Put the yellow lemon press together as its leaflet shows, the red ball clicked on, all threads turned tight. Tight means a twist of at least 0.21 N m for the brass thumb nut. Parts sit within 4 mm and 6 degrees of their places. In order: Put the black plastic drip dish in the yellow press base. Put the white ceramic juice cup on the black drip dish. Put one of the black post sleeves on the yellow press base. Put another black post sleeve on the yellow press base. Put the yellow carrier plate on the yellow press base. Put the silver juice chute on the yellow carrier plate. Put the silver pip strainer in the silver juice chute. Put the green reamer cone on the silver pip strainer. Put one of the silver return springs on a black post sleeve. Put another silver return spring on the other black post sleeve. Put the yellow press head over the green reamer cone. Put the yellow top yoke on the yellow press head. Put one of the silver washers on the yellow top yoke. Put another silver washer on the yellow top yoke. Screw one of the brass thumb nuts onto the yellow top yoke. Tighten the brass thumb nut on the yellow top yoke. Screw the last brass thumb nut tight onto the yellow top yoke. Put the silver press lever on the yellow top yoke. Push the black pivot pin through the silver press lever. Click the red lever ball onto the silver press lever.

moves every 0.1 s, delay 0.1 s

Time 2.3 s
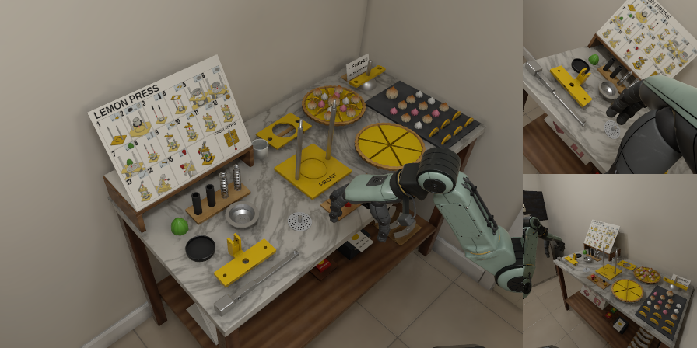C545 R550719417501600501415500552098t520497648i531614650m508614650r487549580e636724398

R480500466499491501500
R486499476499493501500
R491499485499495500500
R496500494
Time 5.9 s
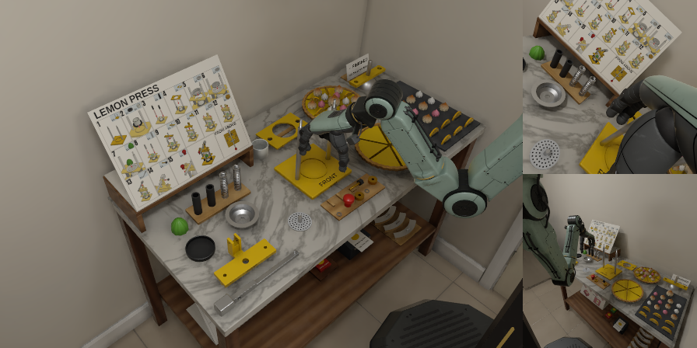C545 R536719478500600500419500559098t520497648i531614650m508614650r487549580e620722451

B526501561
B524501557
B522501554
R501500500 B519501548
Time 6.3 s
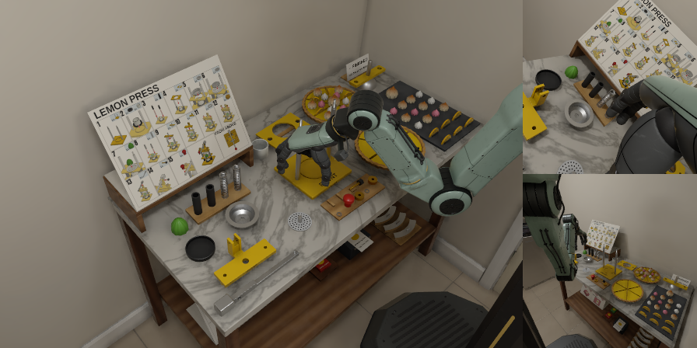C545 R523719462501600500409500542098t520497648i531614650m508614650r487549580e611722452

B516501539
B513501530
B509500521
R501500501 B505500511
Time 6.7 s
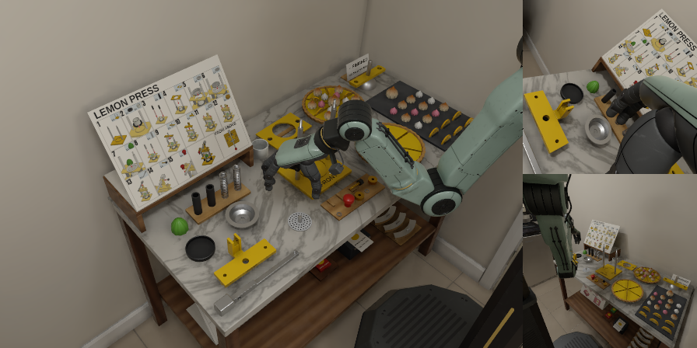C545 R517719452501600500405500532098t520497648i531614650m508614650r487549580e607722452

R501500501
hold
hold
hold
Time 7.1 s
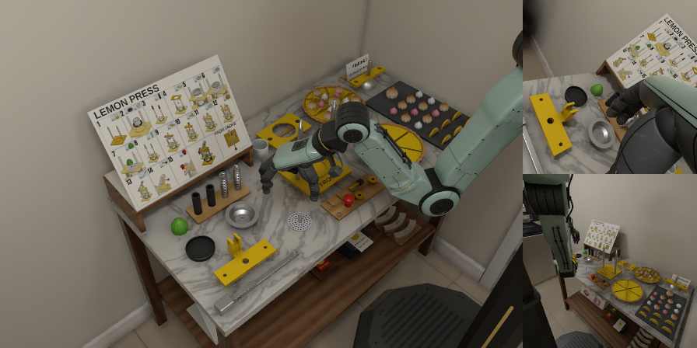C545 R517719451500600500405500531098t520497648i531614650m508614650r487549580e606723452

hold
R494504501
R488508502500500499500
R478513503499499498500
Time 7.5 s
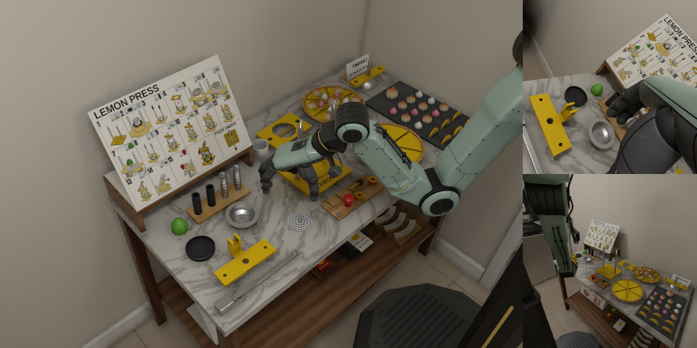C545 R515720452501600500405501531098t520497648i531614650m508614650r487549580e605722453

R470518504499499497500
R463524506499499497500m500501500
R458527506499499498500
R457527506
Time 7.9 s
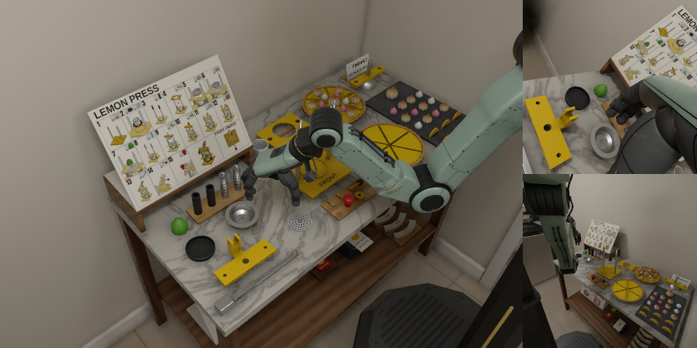C545 R501729454506600499405506529098t520497648i531614650m508615650r487549580e597718454

R457528506
R458529506500499501500
R458529507
R458528506500500503500
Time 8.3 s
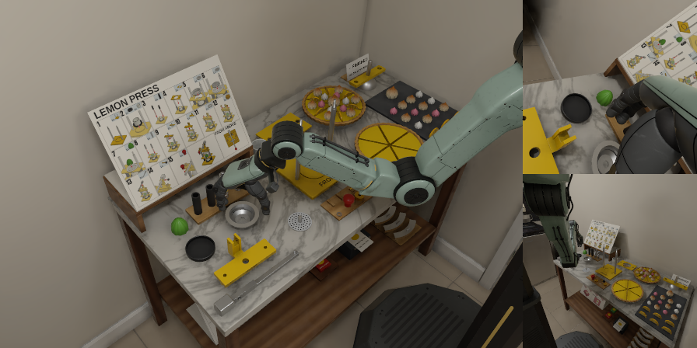C545 R482742456508600498404508528098t520497648i531614650m508615650r487549580e587713455

R459529504
R462529501500500504500
R465528498501500504500
R470528493501500504500
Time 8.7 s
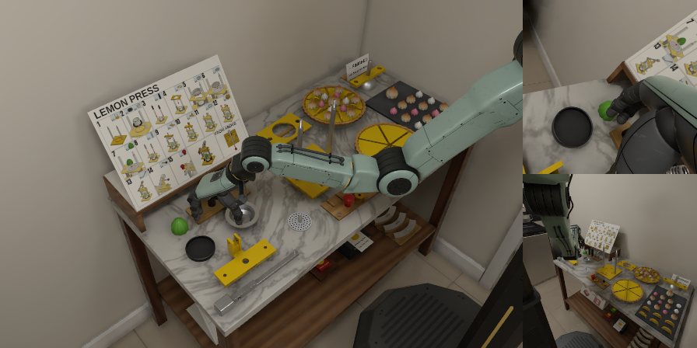C545 R465754458506600498404506528098t520497648i531614650m508615650r487549580e576705455

R476527487501500505500
R485522484
R492514486501500504500
R497506491
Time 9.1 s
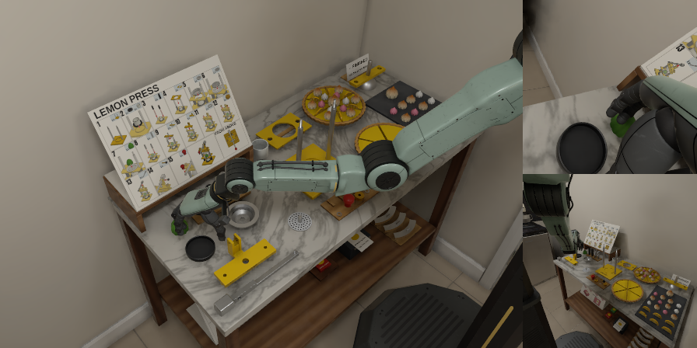C545 R456765453502600500404502528098t520497648i531614650m508615650r487549580e571700453

R500502496
hold
hold
R500505500
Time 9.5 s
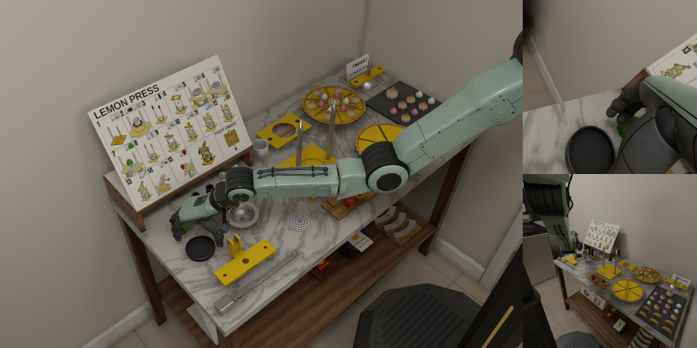C545 R455766451500600500404500528098t520497648i531614650m508615650r487549580e571700452

R500510500
R500514499
R500516499
R500515500
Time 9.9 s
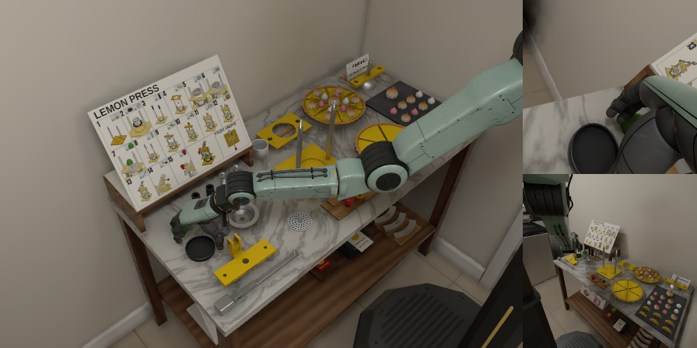C545 R455771451500600500404500528098t520497648i531614650m508615650r487549580e570699452

R500512500
hold
R500502500
hold
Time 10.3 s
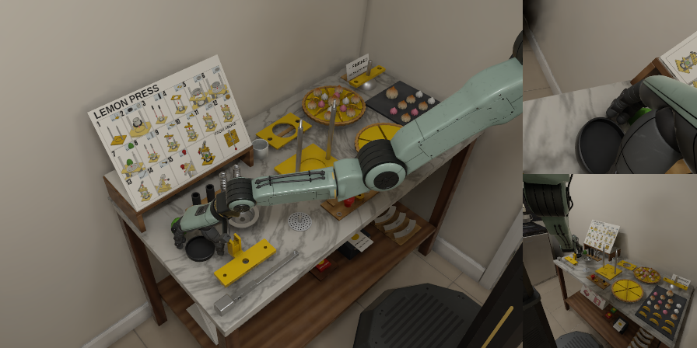C545 R455775451500600500404500528098t520497648i531614650m508615650r487549580e569698452

Rt500504501m500498500
Rt500507501i500496500m500495500
Rt500510500i500493500m500492500
Rt500511500i500490500m500490500
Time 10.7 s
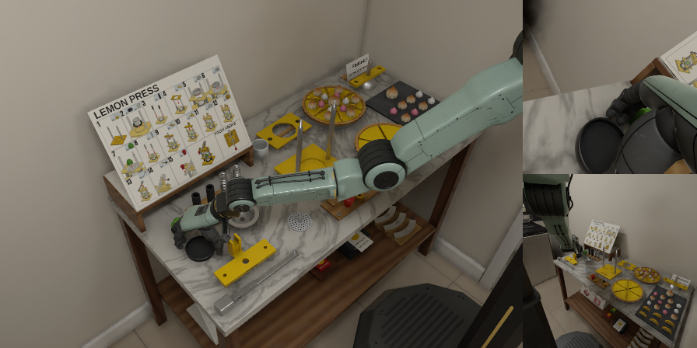C545 R455775451500600500404500528087t520504649i531610650m508610650r487549580e569698452

Rt500509500i500490500m500489500
Rt500501500i500499500m500498500r500500499
Rt500508500i500499500m500498499r500500497
Rt500516499i499496500m500495499r500500496
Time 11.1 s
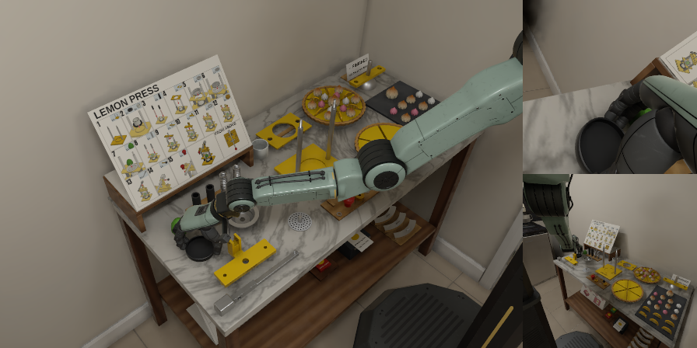C545 R455775451500600500404500528079t520508649i531606650m508605650r487549579e569698452

Rt500518499i499494500m500493499
Rt501518499i499490500m500489499r500500497
Rm500488499r500500497
Rr500500497
Rt501518499r500500497
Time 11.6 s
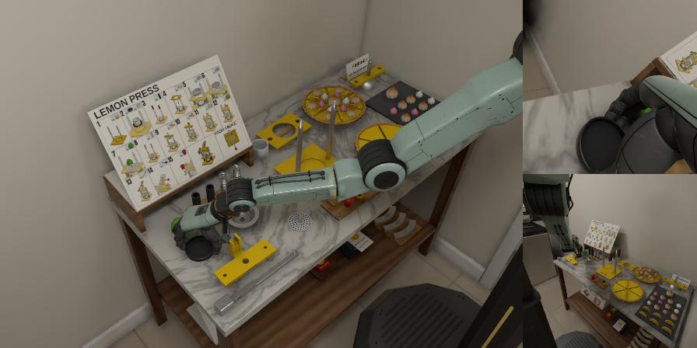C545 R455775451500600500404500528076t520510649i531605650m508605650r487549574e569698452

Rr500501497
hold
R501498500r500501497
R500493500
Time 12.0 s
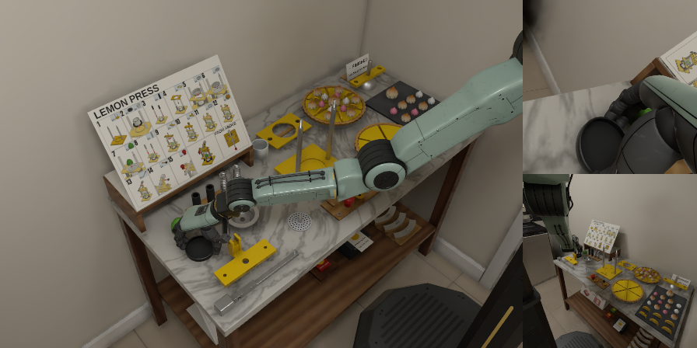C545 R455775451500600500404500528076t520510649i531605650m508605650r487550571e569699452

R500486500
R501476500t500518499r500501498
R502468501
R508465505499500498500
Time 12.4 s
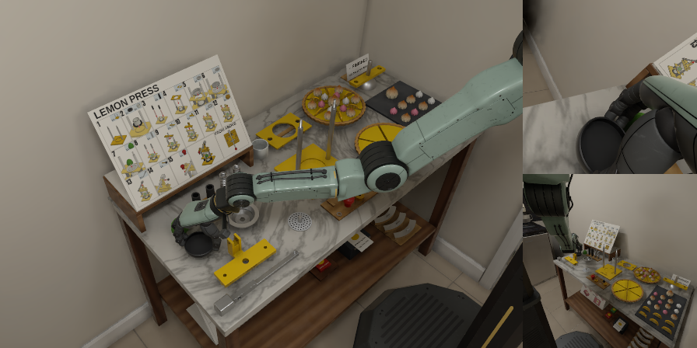C545 R455767451500600500404500528076t520510649i531605650m508605650r487551568e572701452

R517467511498500495500
R529475518498500492500
R537481523497500489500
R543486525497500489500
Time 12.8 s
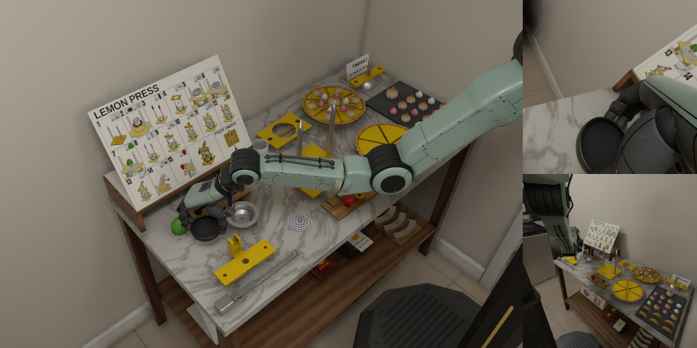C545 R465754456507600498404508528076t520510649i531605650m508605650r487551567e577706456

R544487525497500490500
R545489525498502492500
R546490524500503495500
R548492523501503497500
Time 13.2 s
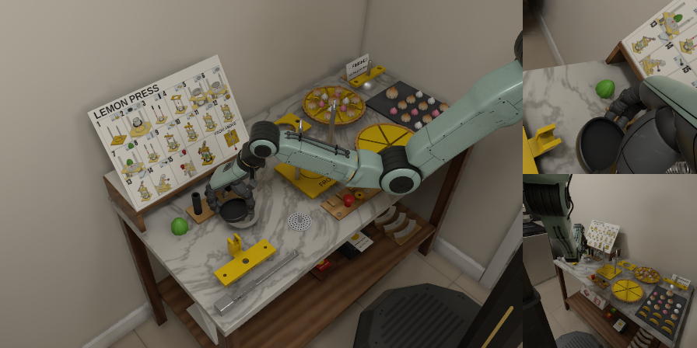C545 R485749467518598494406519530076t520510649i531605650m508605650r487551567e588713461

R548492522501504499500
R549492522501505501500
R550493521502505502500
R550495521503506503500
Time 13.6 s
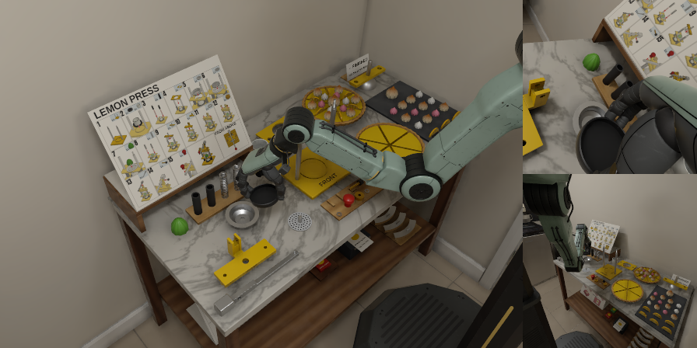C545 R506745476515599494408516536076t520510649i531605650m508605650r487551567e605722462

R550495521503507505500
R550495521503506506500
R550496521504506506500
R549499524504507506500
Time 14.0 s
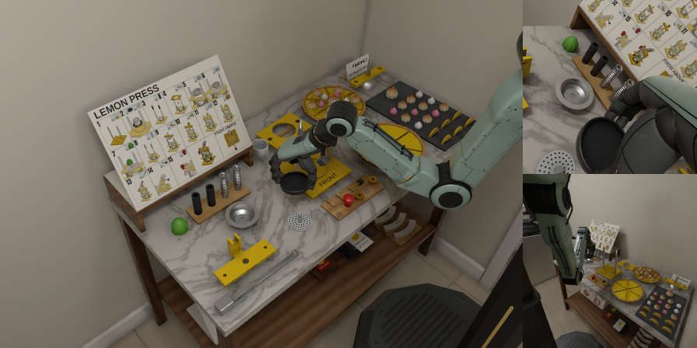C545 R527742485506600498411506545076t520510649i531604650m508605650r487551567e628728460

R546502527503507505500
R540508533503507505500
R533515538503507504500
R520522541501506502500
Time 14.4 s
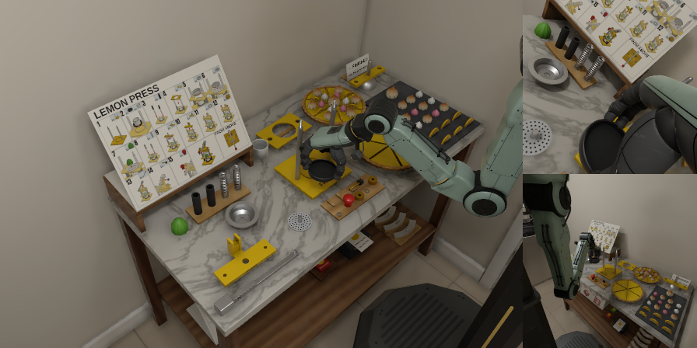C545 R546744498496600502416496554075t520510649i531603650m508605650r487551567e647729454

R507527543500504501500
R494531542500503499500
R486532539500502498500
R482529534499501497500
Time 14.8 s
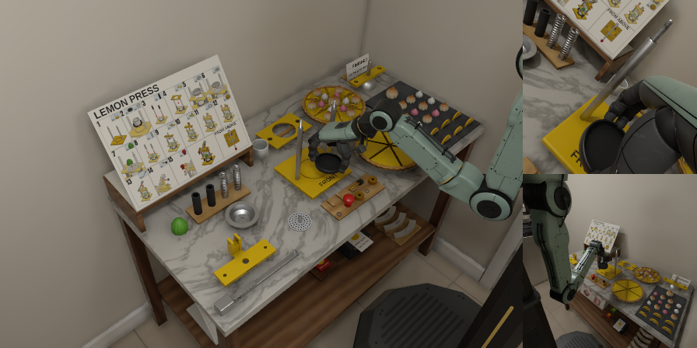C545 R547758518497600501419497559075t520510649i531603650m508605650r487551567e642729456

R482526528
R485519520500500498500
R490512513
R495505507
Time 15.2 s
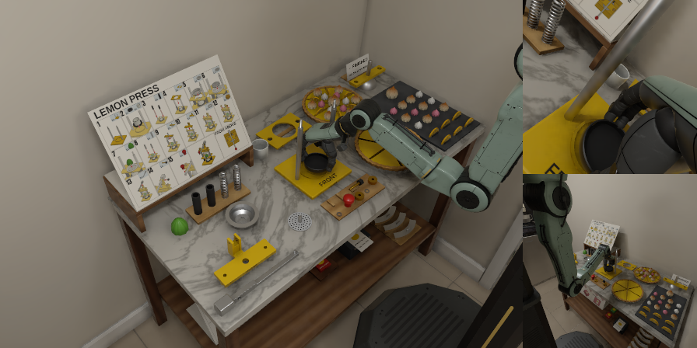C545 R541766527500600500419500559075t520510649i531603650m508605650r487551567e634728462

hold
R500500500
hold
hold
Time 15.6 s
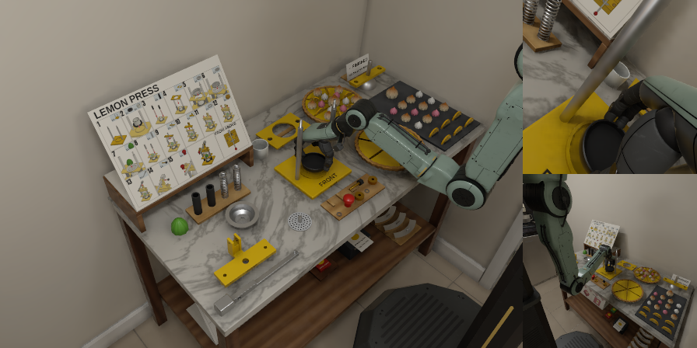C545 R540767528500600500419500559075t520510649i531603650m508605650r487551567e634728463

hold
R499500499
R499500498
R498501497501501499500
R498501496502501499500
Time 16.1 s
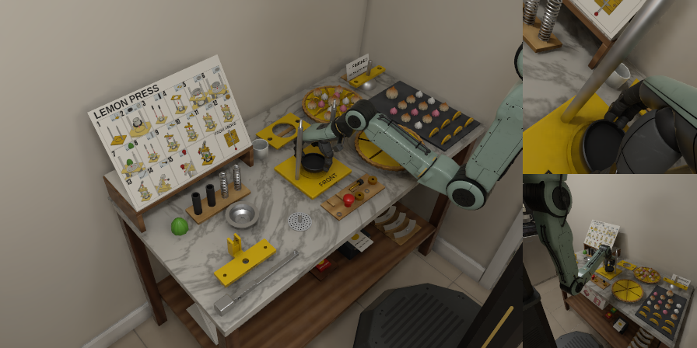C545 R540767527500600501419500559075t520510649i531603650m508605650r487551567e634728462

R498502497
R499504499
R500505500
R501504500
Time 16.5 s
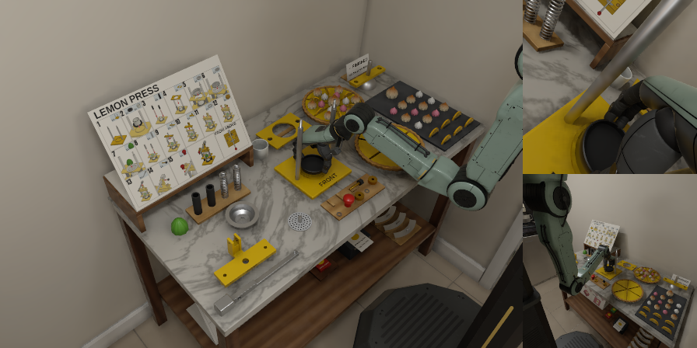C545 R539768526501600502420499559075t520510649i531603650m508605650r487551567e634728462

R500504500
R500504500
hold
R500501500
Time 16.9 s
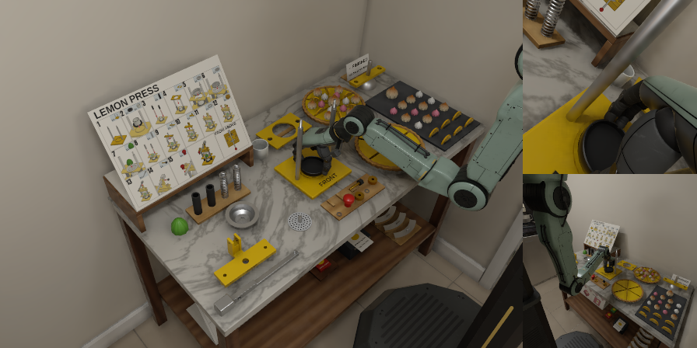C545 R539770526501600502420499559075t520510649i531603650m508605650r487551567e634729462

hold
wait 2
Rt500509500i500497500m500494500
Rt501500500i500499500m500499500
Rt500499500i500501500m500501500
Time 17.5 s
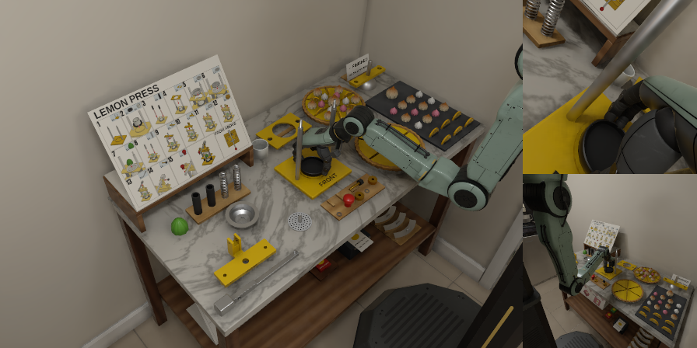C545 R539770526501600502420499559075t520510649i531603650m508605650r487551567e634729462

hold
Rt499500500i500502500m500501500
Rt500499500m500501500
Rt500496500i500505500m500505500
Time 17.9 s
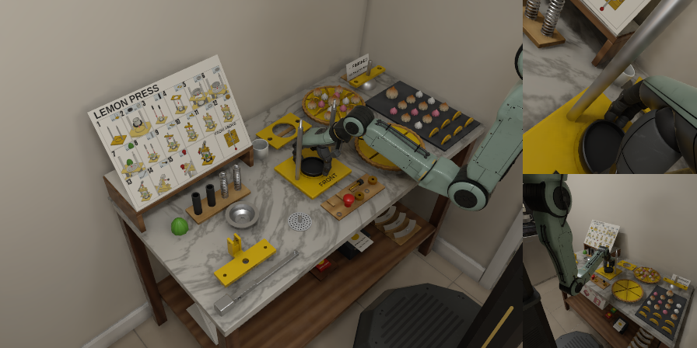C545 R539770526501600502420499559079t520507649i531605650m508607650r487551567e634729462

Rt500496500i500504500
Rt500496500m500503500r500499502
Rm500499500r500499506
Rr500499506
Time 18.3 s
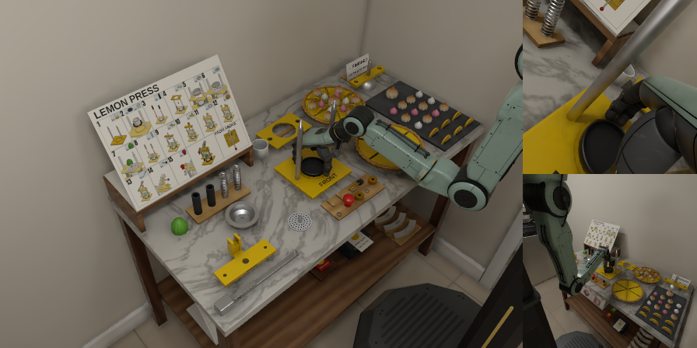C545 R539770526501600502420499559087t520503649i531608650m508611650r487550569e634729462

Ri500501500r500499507
Rr500499506
Rr500499505
Rr500499503
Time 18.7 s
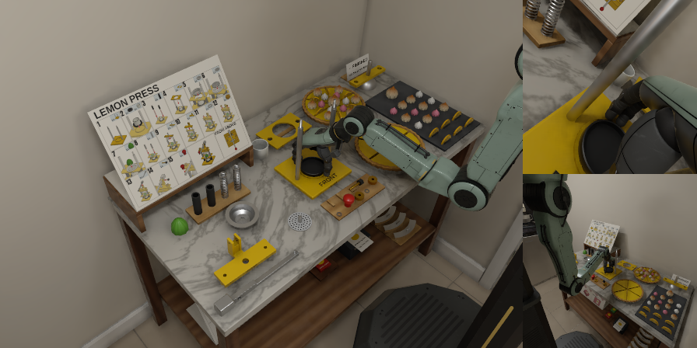C545 R539770526501600502420499559088t520503649i531609650m508610650r487549578e634729462

R500497500r500500502
R500492500
R498483501
R494474503499500499500
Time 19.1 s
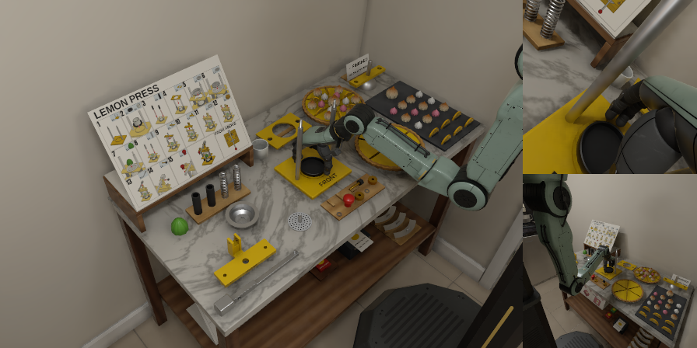C545 R539766527501600502420499559088t520503649i531609650m508610650r487549580e634728462

R485471508498500497500t500503500i500498500m500497500
R473471515497500495500t500504500i500497500m500495500
R465473520496500494500t500504500i500497500m500495500
R461475521495500495500t499504500i500496500m500495500
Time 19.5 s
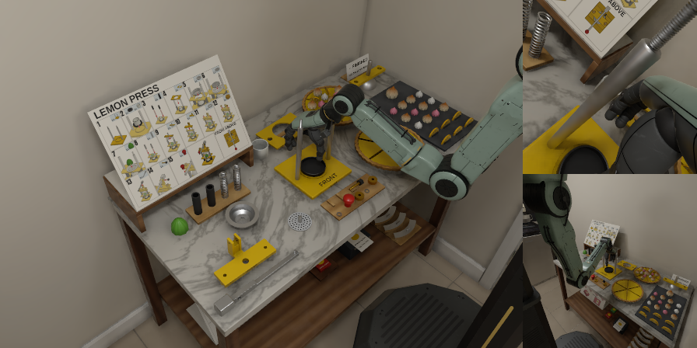C545 R529754532507600498420507559081t520506649i531607650m508605650r487549580e618725473

R460481521496500496500t499504500
R460490522t500504500i500496500
R460501522500500501500t500502500i500500499m500498500
R462513521502500505500t500508500i500497500m500495499r500500498
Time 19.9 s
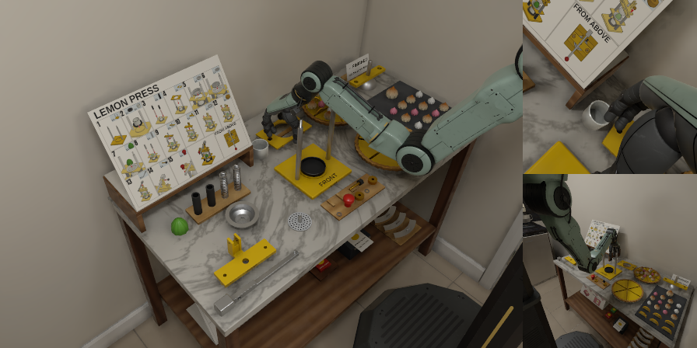C545 R511750542511599493420513559073t519510649i531603650m508602650r487549580e600715485

R467521518504500507500t500501500i500499500m500499500r500499500
R474524514505500507500m500501500r500500501
R482520510504500506500t500497500r500500501
R488515507503500505500
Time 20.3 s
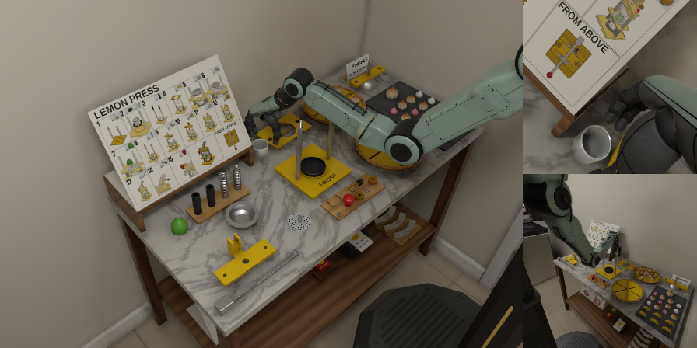C545 R499759549503600498419504559070t519512649i531602650m508601650r487548580e595712488

R494509504503500504500
R499505501
hold
hold
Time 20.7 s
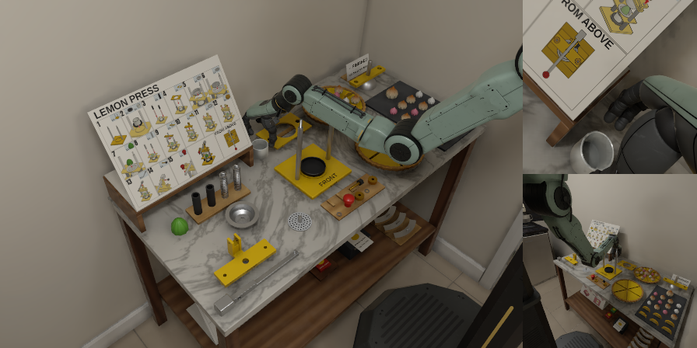C545 R497761550500600500419500559071t519511649i531602650m508601650r487548580e595712488

R500500500
R500503500
R500507500
R500512501
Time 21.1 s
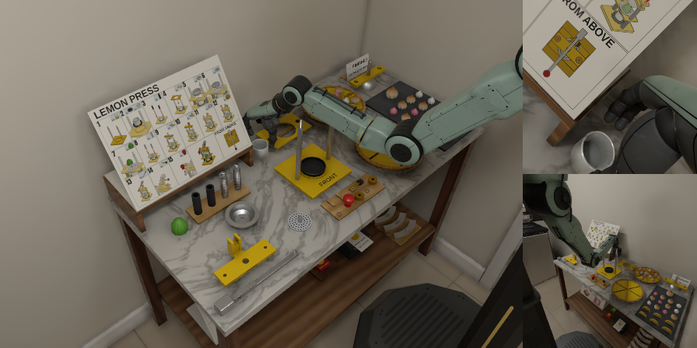C545 R497763550500600501419500559071t519511649i531602650m508601650r487548580e596712488

R499517501499500500500
R499517500
R500514500
R501509500
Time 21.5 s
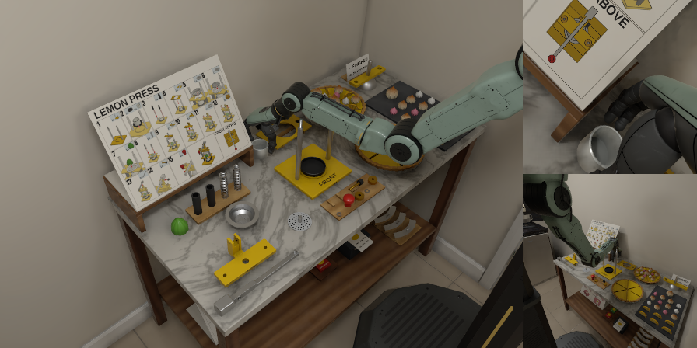C545 R497769550500600499419501559071t519511649i531602650m508601650r487548580e595712488

hold
hold
Rt500501500i500499500m500498500
Rt500505500i500495500m500495500
Rt500508500i500492500m500492500
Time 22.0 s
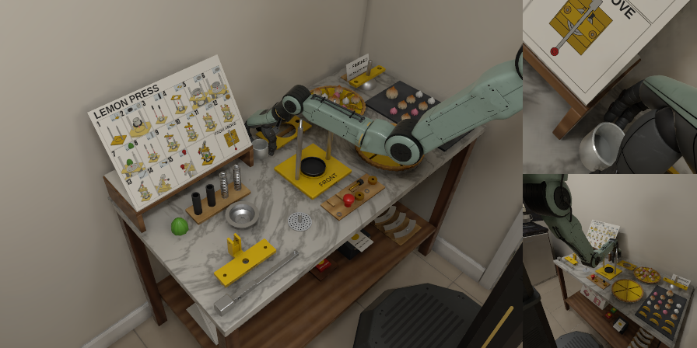C545 R497770550500600500419500559068t519512649i531600650m508599650r487548580e595712488

Rt500511500i500489500m500490500
Rt500511500i500489500m500490500
Rt500502500i500499500m500499500
Rt501507499i499497499m500497499r500500497
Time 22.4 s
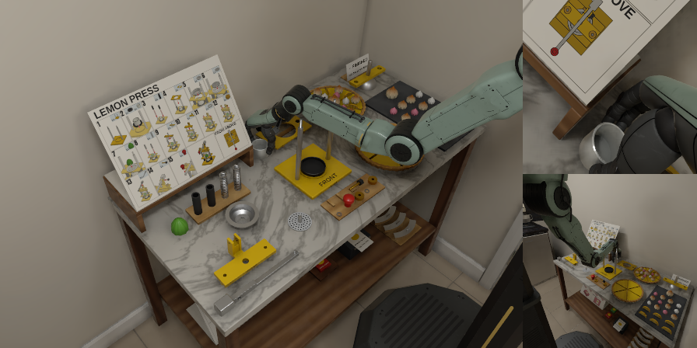C545 R497770550500600500419500559052t519520649i531591650m508591650r487548580e595712488

Rt501515497i499495499m500494498r500500496
Rt501517497i499492499m500492498
Rt501518497i499490499m500490498r500500497
Ri499489498r500500497
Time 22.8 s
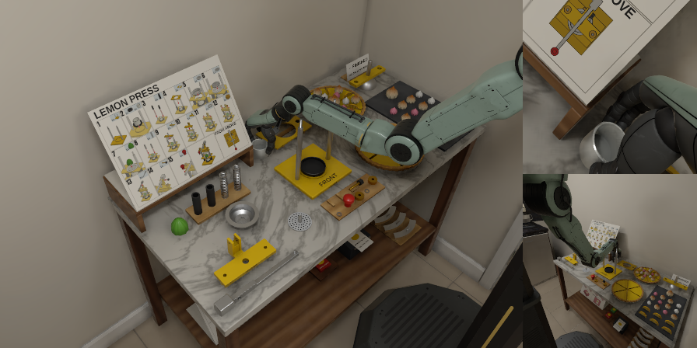C545 R497770550500600500419500559050t520522649i531591650m508591650r487548576e595712488

Rr500500497
Rr500500497
Rr500501497
hold
